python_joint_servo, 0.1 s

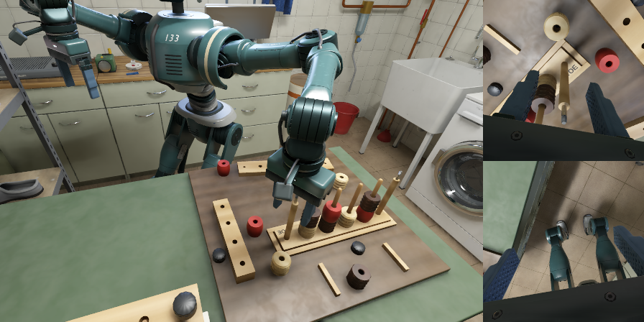R joints 115 10 -89 85 -66 97 -103, 416 21 268, 0 0 -100, 0 -100 0, 110. L joints -13 107 3 72 -72 88 -23, 360 631 159, -6 0 -100, -11 -99 0, 56. Torso joints 378. Base. Camera 706 734 544, -66 -44 -61, -58 81 4
right.servo_j([2.005, 0.176, -1.560, 1.488, -1.150, 1.689, -1.802])
right.gripper.move(0.110)
left.servo_j([-0.235, 1.866, 0.046, 1.250, -1.253, 1.533, -0.401])
left.gripper.move(0.056)
torso.move(0.378)
base.move(0.000, 0.000, 0.000)

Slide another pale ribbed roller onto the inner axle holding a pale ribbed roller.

right.servo_j([2.004, 0.175, -1.561, 1.487, -1.151, 1.688, -1.802])
left.servo_j([-0.603, 1.942, 0.180, 1.096, -1.082, 1.342, -0.497])
